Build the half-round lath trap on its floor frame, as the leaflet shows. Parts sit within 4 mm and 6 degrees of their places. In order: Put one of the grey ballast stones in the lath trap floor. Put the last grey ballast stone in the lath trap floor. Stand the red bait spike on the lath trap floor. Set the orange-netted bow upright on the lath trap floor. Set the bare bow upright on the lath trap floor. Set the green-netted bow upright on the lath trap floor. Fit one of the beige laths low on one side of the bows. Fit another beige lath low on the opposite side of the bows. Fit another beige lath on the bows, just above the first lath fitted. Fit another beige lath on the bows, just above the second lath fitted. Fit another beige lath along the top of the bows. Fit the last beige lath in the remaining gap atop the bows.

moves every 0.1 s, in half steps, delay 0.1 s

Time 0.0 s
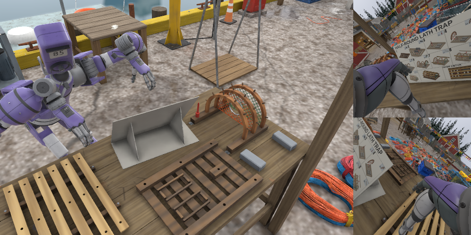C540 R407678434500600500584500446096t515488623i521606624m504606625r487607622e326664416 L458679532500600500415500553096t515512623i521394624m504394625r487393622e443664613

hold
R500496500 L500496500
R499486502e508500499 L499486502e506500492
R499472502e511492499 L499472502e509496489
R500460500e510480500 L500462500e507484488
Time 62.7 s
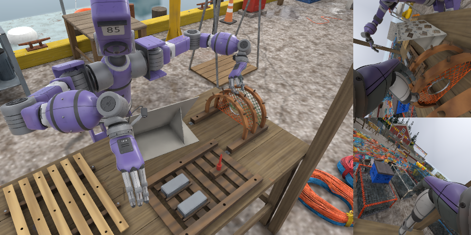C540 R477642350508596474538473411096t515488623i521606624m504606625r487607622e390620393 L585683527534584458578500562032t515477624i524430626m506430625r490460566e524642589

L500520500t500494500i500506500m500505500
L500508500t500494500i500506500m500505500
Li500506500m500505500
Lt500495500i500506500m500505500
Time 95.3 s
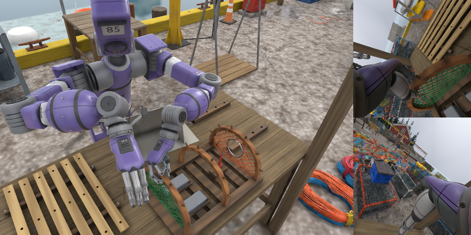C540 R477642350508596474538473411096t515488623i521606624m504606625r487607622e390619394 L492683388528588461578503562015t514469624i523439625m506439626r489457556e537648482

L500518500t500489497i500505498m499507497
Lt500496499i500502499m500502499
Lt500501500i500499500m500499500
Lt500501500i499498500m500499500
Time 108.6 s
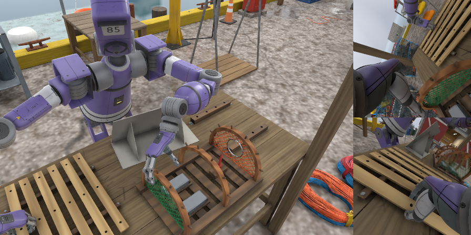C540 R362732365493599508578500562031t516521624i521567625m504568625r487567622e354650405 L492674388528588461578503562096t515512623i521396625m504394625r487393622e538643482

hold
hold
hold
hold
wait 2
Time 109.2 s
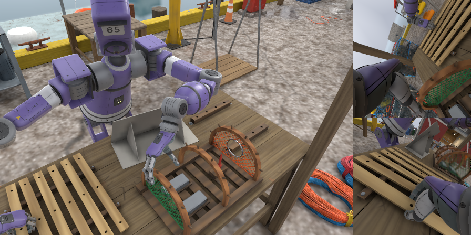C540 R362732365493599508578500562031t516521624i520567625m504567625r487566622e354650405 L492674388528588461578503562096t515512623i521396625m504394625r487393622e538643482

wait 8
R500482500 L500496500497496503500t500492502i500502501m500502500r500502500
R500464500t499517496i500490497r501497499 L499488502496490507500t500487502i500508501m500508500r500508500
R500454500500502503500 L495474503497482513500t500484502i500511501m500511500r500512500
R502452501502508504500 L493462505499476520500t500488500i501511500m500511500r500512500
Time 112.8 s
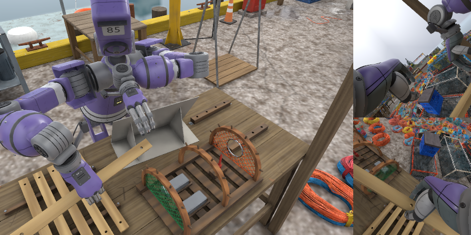C540 R443657361479589541568544441031t515521624i521567625m504567625r488566622e377624395 L477631392541570441479570569028t515475624i521432626m504431625r487431622e521617470

R586438483499526504500 L502510488467488493500
R575446484499524504500 L505512484470488496500
R557460487500520503500 L508514484476490498500
R535476492500514503500 L509512486484492500500
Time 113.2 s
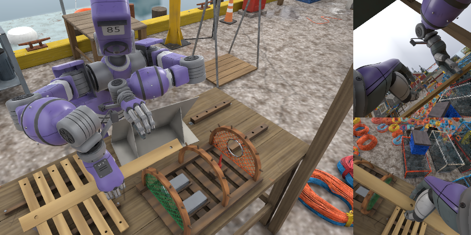C540 R461645358485588545554546429031t515521624i521567625m504567625r488566622e397615394 L478632389549552430479585548028t515475624i521432626m504431625r487431622e518620466

R515488497 L505506491492496501500
L501502496
R500500500500500500500
hold
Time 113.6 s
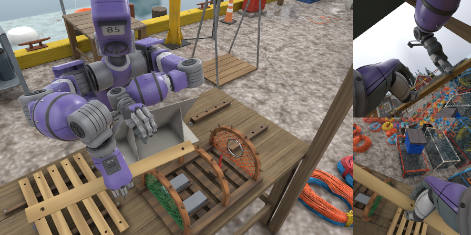C540 R465641357486588546549546426031t515521624i521567625m504567625r488566622e404613395 L479633387552546428477589540028t515475624i521432626m504431625r487431622e516622464

hold
L509508489e502500501
L517516475498502499500e507504504
L527524463497504500500e509514502
L531526458497504500500
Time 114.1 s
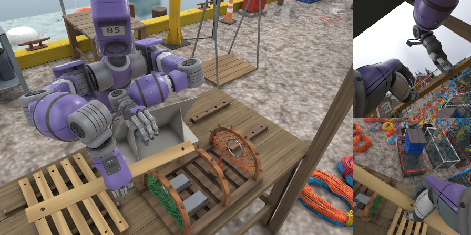C540 R465642357486588546549547426031t515521624i521567625m504567625r488566622e404613395 L481635385551546428478589540028t515475624i521432626m504431625r487431622e517623465

L532526461
L525522466t500498500i500503500m500502500r500503500
L521518471t500495500i500506500m500505500r500505500
L517516475r500505500
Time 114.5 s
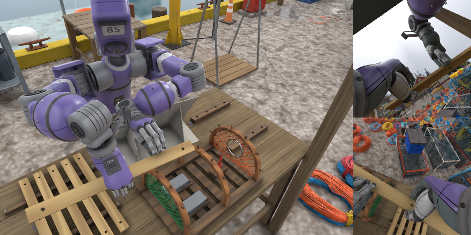C540 R466642357486588546549547426031t515521624i521567625m504567625r488566622e404613395 L487640377550545426478589540027t515474624i521432626m504432625r487431622e519627465

L510510485t500496500i500506500m500505500r500505500
Lt500497500i500506500m500505500r500505500e500498500
Rt499517496i501491498r500498500 L500500500t500497500i500506500m500505500r500505500
Lt500496500i500506500m500505500r500505500
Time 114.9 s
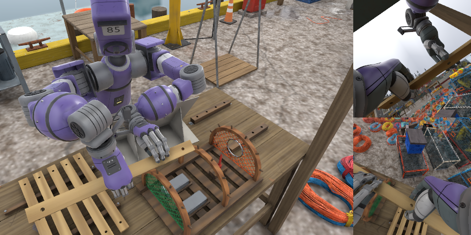C540 R466642357486588546549547426031t515521624i521567625m504567625r488566622e404613395 L489642373550545426478589540015t515469624i521440626m504438625r487438622e519629464

Lt500496500i500506500m500505500r500505500
L500500500t500496500i500507499m500505500r500505500
Lt499500500i500502499m500505500r500505500
Lt500501500m500505500r500505500
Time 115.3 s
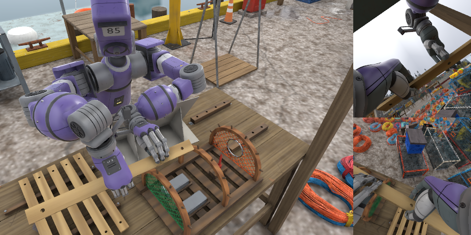C540 R465641357486588546549547426031t515521624i522567625m504567625r488567622e404614395 L489642373550545426478589540006t515466625i521445626m504445625r487444622e519628464

Lt500492498i499506498m500501499r500506500
Lt501484495i499509497m500501498
Rt500513497i499493498m500496498 Lt502478492i499512496m500502498r501503498
Rt500504499i500498499m500499499r500499500 Lr501505498
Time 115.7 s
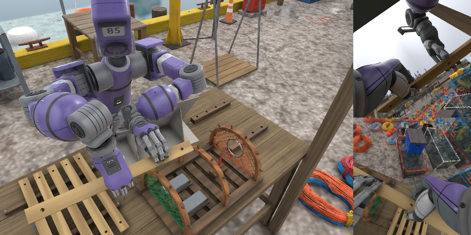C540 R465641357486588546549547426031t515521624i522567625m504567625r488567622e405614395 L489642373550545426478589540004t515466625i521448625m504447625r487449623e519628464

Rt500499500i500501500m500501500r500501500
Rt500499500i500501500m500501500r500502500 Lt502480493i499512495r501504498
Rt500499500i500502500m500502500r500502500 Lr501505497
Rt500498500i500502500m500503500r500503500
Rt500495500i500507500m500507500r500507500
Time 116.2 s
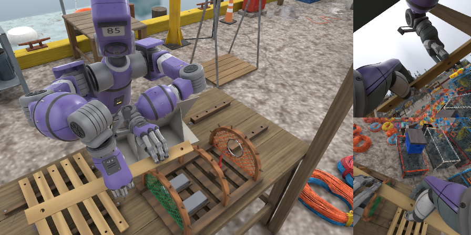C540 R465641357486588546549547426035t515519624i522570625m504569625r487569622e405614395 L489642373550545426478589540003t515466624i522448626m504447625r487449622e519628464

Ri500507500m500508500r500509499
Rt500498500
Ri499502500 Lr501504498
R500498497i499501500r500501500
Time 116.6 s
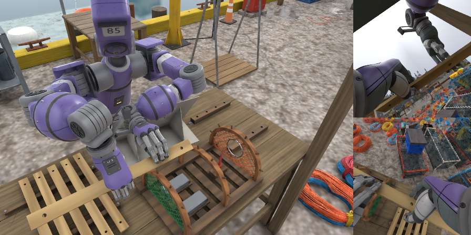C540 R465641357486588546549547426047t515515624i522577625m504578625r487578621e405614395 L489642373550545426478589540003t515466625i522448626m504447625r487449622e519628464

R501486493
R503472487
R505464484493502496500e518474510
R503464484485502493500t500503500i500497500m500497500r500497500
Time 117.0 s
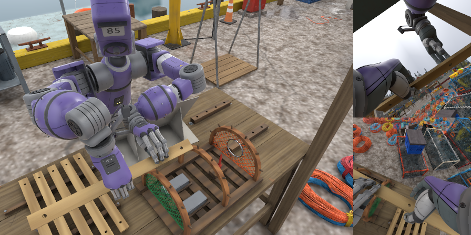C540 R466638355487588546549546426047t515515624i521578625m504578625r487579621e407612396 L489642373550545426478589540003t515466625i522448626m504447625r487448622e519628464

R493472489477504487500t500505500i500495500m500495500r500495500
R485486496473506483500t500505500i500495500r500495500
R477490499470508480500t500504500i500495500m500495500r500495500
R476496504470508480500t500504500i500496500m500496500r500496500
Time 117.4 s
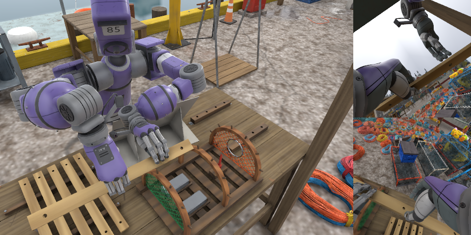C540 R465633352497595531550528418038t515520624i521573625m504573625r487574621e399610396 L489642373550545426478589540003t515466625i522448626m504447625r487448622e518628464

R472498509468510479500t500504500r500497500
R468500510468510479500i500498500
R467502512470508483500t500501500i500499500
R466504513467508483500t500503500i500498500m500499500 Lm500501500r501504498
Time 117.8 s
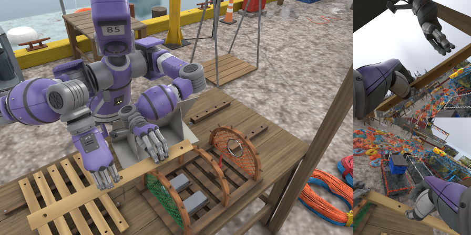C540 R459633353512599508546501411031t515524624i521569625m504570625r487570621e380614397 L489642373550545426478589540003t515466625i522448626m504447625r487448622e518628465

R467504515467506483500t500501500i500501500
R466504516469506485500i500501500
R465504515467504486500t500499500
R465504515467502486500
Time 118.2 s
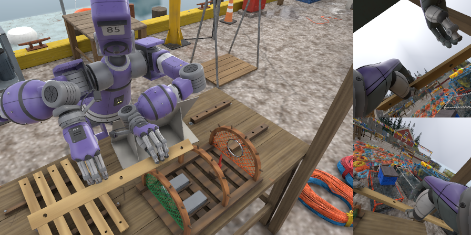C540 R453633355523596483540475412029t515525624i521569625m504569625r487570621e365621401 L489642373550545426478589540003t515466625i522448626m504447625r488448622e518628465

R465506515466502485500
R466506513466502485500
R466506513465500487500
R467506512465498487500
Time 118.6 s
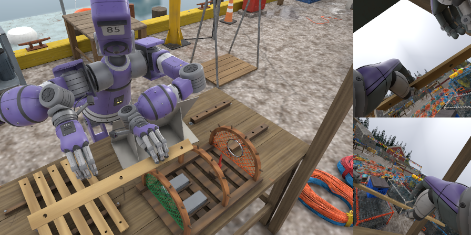C540 R446634357532586459535449421030t515524624i521569625m504569625r487570621e352630407 L489642373550545426478589540003t515466625i522448626m504447625r488448622e518628465

R471506510467496486500
R471508507467496486500
R473510504466496485500
R477512499467496483500
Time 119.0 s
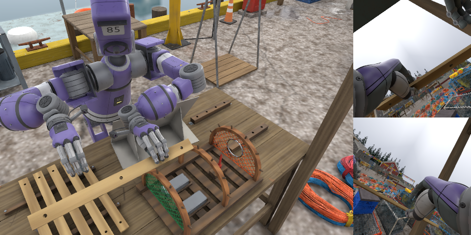C540 R440635358541570441531429437030t515524624i521569625m504569625r487570621e342638415 L489642373550545426478589540003t515466625i522448626m504447625r488448622e518628465

R485514493469496485500
R493516487470496486500
R501516483476498488500
R505514481484498492500
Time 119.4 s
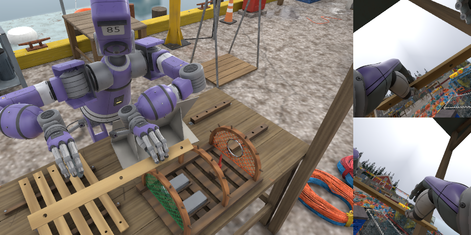C540 R437637356549550429524414455030t515524624i521569625m504569625r487570621e336643422 L489642373550545426478589540003t515466625i522448626m504447625r488448622e518628465

R507508488491498495500
R502504494496500499500
R500500500
hold
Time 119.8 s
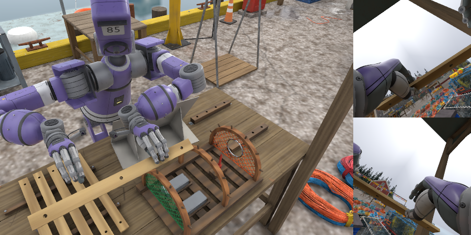C540 R438638354551545427522411461030t515524624i521569625m504569625r487570621e336644422 L489642373550545426478589540003t515466625i522448626m504447625r488448622e518628464

hold
hold
R507510488501496498500
R515520476505492497500
R520524470505492497500
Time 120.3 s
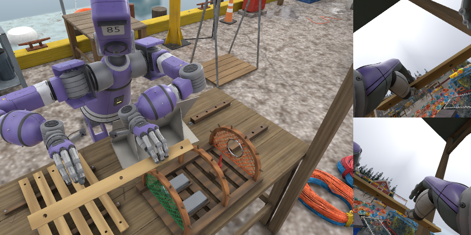C540 R439640353553545428522411460030t515524624i521569625m504569625r487570621e337643421 L489642373550545426478589540003t515466625i522448626m504447625r488448622e518628464

R522522469501494498500t500503500i500497500m500498500r500497500
R523520472t500505500i500495500m500495500r500495500 Lt503480493i498512495r500504498
R520516475r500495500
R513510484t500504500i500495500m500495500r500495500
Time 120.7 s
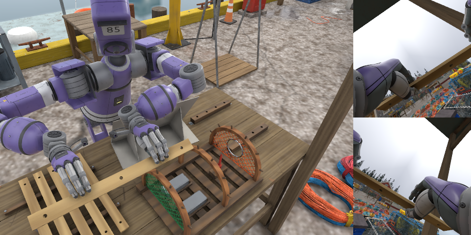C540 R444644347556545430522411460023t515528624i521566625m504566625r487566621e341642417 L489642373550545426478589540003t515466625i522448626m504447625r487448622e518628464

Rt500504500i500495500m500495500r500495500
Rt500504500i500495500m500495500r500495500
Rt500504500i500495500m500495500r500495500
Rt500504500i500495500m500495500r500495500
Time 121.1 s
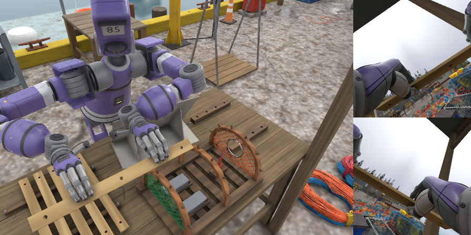C540 R445645345556545430522411460012t515532624i521560625m504560625r487560622e342641415 L489642373550545426478589540003t515466625i521448626m504447625r487448622e518628464

Rt500504500i500495500m500495500r500495500
Rt500504500i500494500m500495500r500495500
Rt499500500i500494500m500497500r500495500
Rt500505498i500497499m500499499r500495500
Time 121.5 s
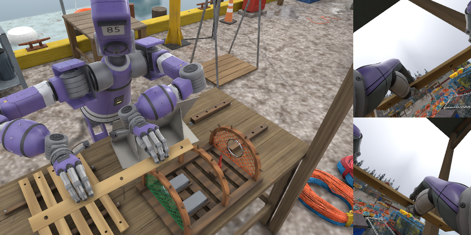C540 R445645345556545430522411460005t515534625i521555626m504555626r487555622e342641415 L489642373550545426478589540003t515466625i521448626m504447625r487448622e518628464

Rt501514495i500495497m501498498r500498499
R503502500t502521492i499493495m501496497r501497499 L502500501
R513508503504500501500i499492496 L512506504500500503500
R528516507506498502500i499491496 L528516510505498504500
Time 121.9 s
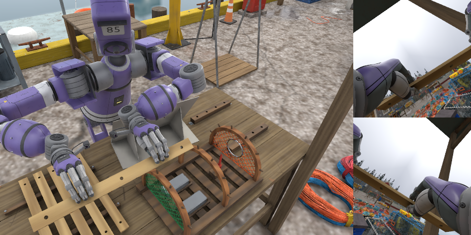C540 R445645345555545430522411460003t515536624i521554625m504554625r487554622e342641415 L489642373550545426478589540003t515466625i521448626m504447625r487448622e518628465

R553528515506496502500m500495498r500495498 L552530519
R574540519 L572538525503498503500e549516538
R590546522e576480438 L589546526502498501500e556512548
R599548524500498500500e593480436 L597548527500496500500e557514554
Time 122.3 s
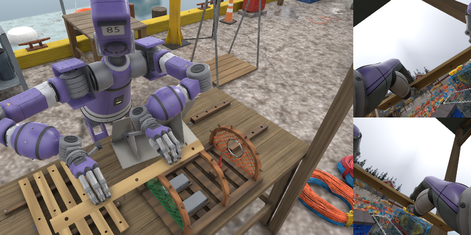C540 R455651348556549433524413457003t515536624i521554625m504554625r487554623e349640408 L498647377550548428476588542003t515466625i521448626m504447625r487448622e526631470

R600544522500498500500e600486444 L599548527500496503500e552520553
R602546521503498503500e606496449 L601548525502496504500e548522555
R603544519506498505500e608500459 L600546522505498504500e546518558
R603540519508498506500e608500469 L600544522508498506500e543514561
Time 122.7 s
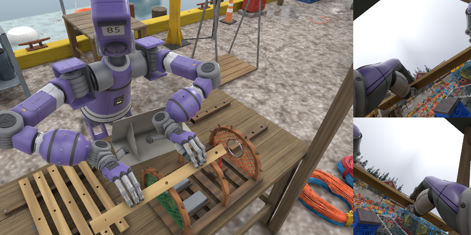C540 R479662353557550434526414457003t515536624i521554625m504554625r487554623e370637396 L522659383551549430474587542003t515466625i521448626m504447625r487447622e537634481

R603538519511498509500i500491497r502494497e607498476 L602542521510498510500e534510556
R603538517514496511500e605498485 L603542519513496513500e530506555
R607538515519496515500e606494493 L604542518517496517500e527502553
R605538513520498519500m500496499r500495498e605490501 L603544517520498519500e520496545
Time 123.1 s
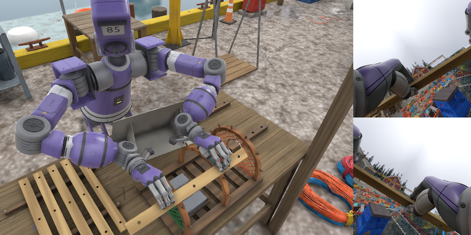C540 R500670357554559440533420451003t516536624i521554625m504554625r488553622e393637390 L543668387549559435467581549003t515466625i521448626m504447625r487447622e544636493

R606538512524498522500e609488509 L607546515522498523500e517492540
R602536511527498524500e604484518 L601544512525496526500e510486526
R598540510528498526500e603486525 L598546513530496527500e506486515
R589540508529498524500e598490531 L588546512529498524500e500480500
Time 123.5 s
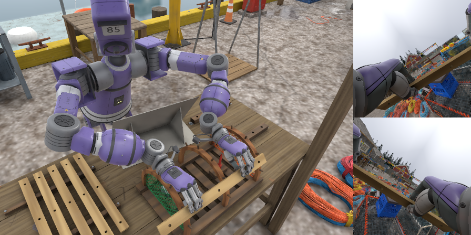C540 R520679359545575451545434440003t516536624i521554625m504554625r487553622e415634392 L562677390540574446456567559003t515466625i521448626m504447625r487447622e548635501

R583546509531498525500 L581552514531498525500
R576548508531498525500m500496498r502494497 L573554515530496527500
R561566514529498524500 L559568520528496526500t502480493i498513495m500501500e489502473
R546576519528498523500 L545578524528496523500e492526475
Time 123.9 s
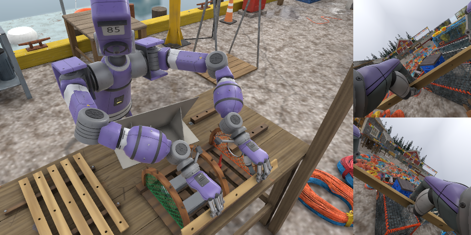C540 R538690362529592472557460428003t516536624i521554625m504554625r487553622e436634399 L580691394524591467443541572003t515466624i521448626m504447625r487447622e547631499

R524582525522498518500 L523584529522496518500e497536487
R503574525516498513500 L502576530516498513500e502534501
R489554522 L489556527508498506500e505524509
R486534517503500503500 L486534520503498503500
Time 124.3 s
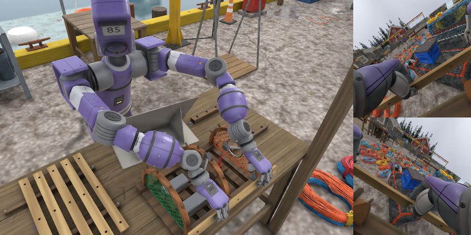C540 R542706368518597487562478425003t516536624i522554625m503554625r488553622e447642406 L584707400513597481439523575003t515466624i519448626m504446626r487447622e546637496

R490518510 L490516512
hold
L500500500
hold
L500500500
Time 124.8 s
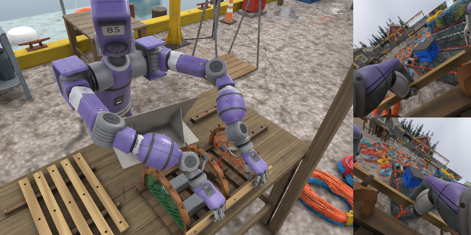C540 R541710370518598487562479425003t516536624i522554625m503554625r488553622e446643405 L582710402513597481438523575003t515466624i519448626m504446626r487447622e547639497

R499500502497502497500 L497500503498500499500
R495500503495502496500 L496502505495500496500
R495500506494500495500 L495502506494498495500
R495500506494500495500 L495502506495498496500
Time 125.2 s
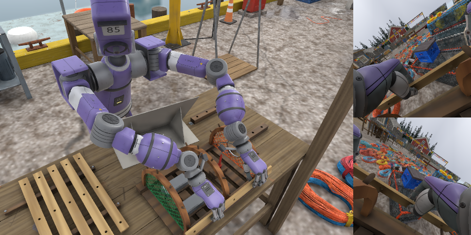C540 R540710370519597485562476425003t516536624i522554625m503554625r488553622e445643405 L581710402515597479439525575003t515466624i519448626m504446626r487447622e547640499

R495502506 L494502508
R494504508 L492502509497500500500
R492504509 L491502511
R492502509 L492504509
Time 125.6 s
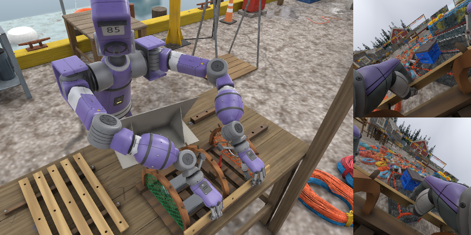C540 R539710372521596483561473426003t516536624i522554625m503554625r488553622e443643404 L580711404516596477439528574003t515466624i519448626m504446626r487447622e548641502

R495500506
L499500502
hold
Li501513494m500501499r501503499
R499500502 L499500502
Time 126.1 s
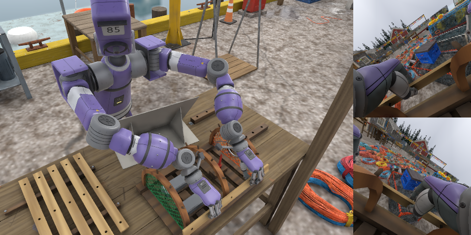C540 R538710373521596483561473426003t516536624i522554625m503554625r488553622e442643403 L579711405516596477439528574003t515466624i519448626m504446626r487447622e549642503

R494502508 L492504509
R489504514t501514496i499494498r500496498e491492495 L487506516t502485495i500510496r500503499
R490504512t500505499i500498499m500499499r500499499 L490504512t500495499i500504499m500501500r500501500
Rt500499500i500501500m500501500r500501500 Lt500501500i499500500m500499500r500499500
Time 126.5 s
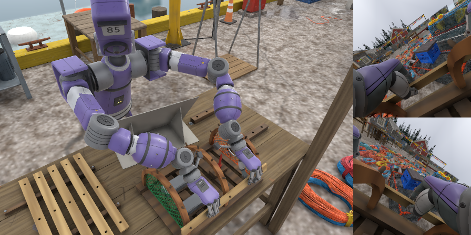C540 R537711374521596483561473426003t516536624i521554625m503554625r488553622e441643402 L578712407516596477439528574003t515466624i520448626m504446625r487447622e549642505

Rm500502500 Lt500501500i499499500r500499500
Rt500499499i500502500m500502500r500502500 Lt500502500i499498500m500498500r500498499
Rt500498500i500503500m500503500r500503500 Lt500502500i500498500m500497500r500497500
Rt500495500i500507500m500507500r500507500 Lt500505499i500493499m500493500r500493500
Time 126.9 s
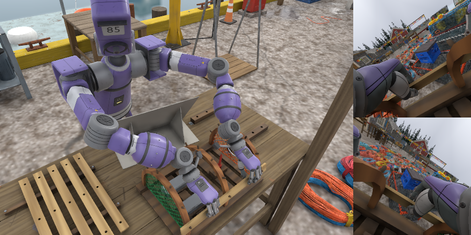C540 R536711375521596483561473426007t516533624i522555625m503556625r488555622e441642402 L578712407516596477438528574007t515468625i519446626m504445625r487445622e550642505

Rt500493500i500509500m500509500r500508499 Lt500506500i501489500m500491500r500489500
Rt500496500r500508500 Lt500503500i501490500
Rr500505500 Lt501500500m500496500
Rm501501500 Lr500499500
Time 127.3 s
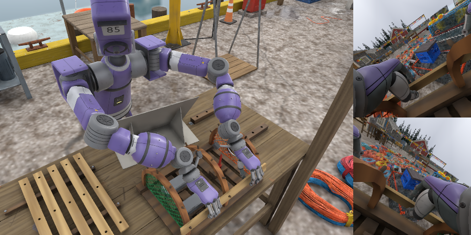C540 R536711375521596483561473425022t516527624i522565625m503565625r488565622e441642402 L578712407516596477438528574023t515473625i520435626m504436625r487434622e550642505

Lt500499500i501500500
hold
Rt499501500
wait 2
R496484502 L497486503
R492466506 L494468508
R488444508 L493448512e505462517
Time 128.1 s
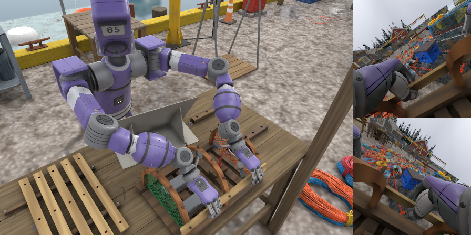C540 R536710375521596483561473425022t515528624i522565625m504566625r488566622e441642402 L577711407516596477438528574022t515472625i521435626m504435625r487434622e550642506

R488432508 L491434514
R491416495e479444494 L496420507
R495408481e484444497 L500412500
R500410469e489450501 L506414492
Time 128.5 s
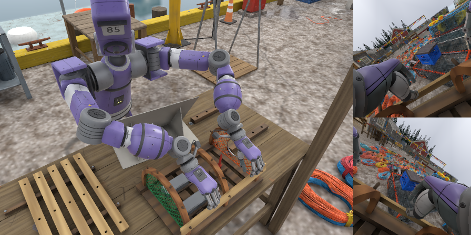C540 R534697376521596483561473426022t515528624i522565625m504566625r488566622e437633400 L576698410516596477438528574022t515472625i521435626m504435625r487434622e551633510

R501422467e492462501 L510422490501500498500
R501440473e494472501 L510442490
R501460483 L506460492
R502476491 L504478495
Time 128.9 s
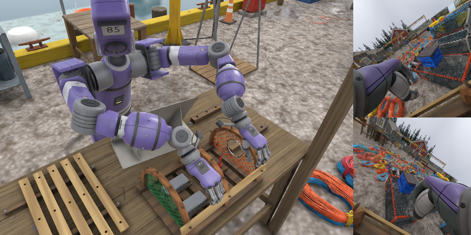C540 R534680370521596483561474425022t515528624i522565625m504566625r488566622e435624400 L578682408516596478439528574022t515472625i521435626m504435625r487434622e549625510

hold
hold
hold
B500502499
B498505498
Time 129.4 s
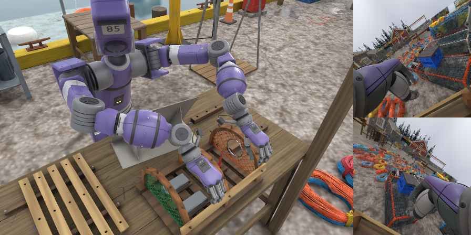C540 R534677369521596483561473425022t515528624i522565625m504566625r488566622e434623400 L578680408517596477439528574022t515472625i521435626m504435625r487434622e549623510

L500500500 B496511495
R500500503 B494517493
B492523490
B490528488
